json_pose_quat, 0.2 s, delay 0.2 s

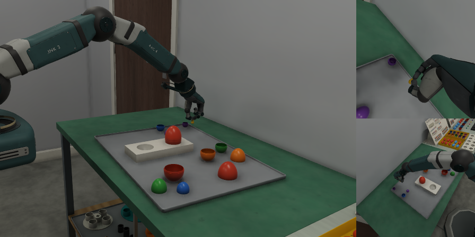R 798 21 58, -1 0 -100, 100 1 -1, 0, tips 18 35 106, 19 53 108, 7 44 67. Base. Camera -111 -878 440, 65 71 -28, 75 -67 3
{"arm": {"position": [0.798, 0.021, 0.058], "rotation": [0.001, -0.703, -0.711, 0.003], "gripper": 0.000, "thumb": [0.018, 0.035, 0.106], "index": [0.019, 0.053, 0.108], "middle": [0.007, 0.044, 0.067]}, "base": [0.000, 0.000, 0.000]}

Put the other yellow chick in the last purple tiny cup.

{"arm": {"position": [0.827, 0.093, 0.050], "rotation": [0.000, -0.670, -0.742, 0.000], "thumb": [0.018, 0.038, 0.105], "index": [0.020, 0.049, 0.106]}}
